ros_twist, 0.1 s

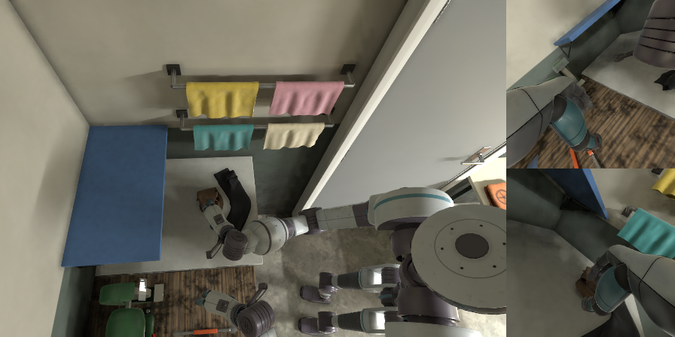R 728 -215 964, 24 -35 -91, 50 -76 42, 42, tips 21 27 154, 30 89 155, 6 89 155. L 627 133 1041, 6 -1 -100, -98 16 -6, 62, tips 21 -17 153, 30 -99 154, 6 -99 154. Base. Camera 587 229 2227, -1 -49 -87, -99 -13 8

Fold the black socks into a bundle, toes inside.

right_twist: {linear: {x: -0.061, y: 0.075, z: 0.048}, angular: {x: 0.11, y: 0.09, z: 0.43}}
right_gripper: {position: 0.057}
right_thumb: {thumb_x: 0.000, thumb_y: 0.000, thumb_z: 0.000}
right_index: {index_x: 0.000, index_y: 0.000, index_z: 0.000}
right_middle: {middle_x: 0.000, middle_y: 0.000, middle_z: 0.000}
left_twist: {linear: {x: 0.000, y: 0.000, z: 0.000}, angular: {x: 0.00, y: 0.00, z: 0.00}}
left_gripper: {position: 0.062}
left_thumb: {thumb_x: 0.000, thumb_y: 0.000, thumb_z: 0.000}
left_index: {index_x: 0.000, index_y: 0.000, index_z: 0.000}
left_middle: {middle_x: 0.000, middle_y: 0.000, middle_z: 0.000}
cmd_vel: {linear: {x: 0.000, y: 0.000}, angular: {z: 0.00}}
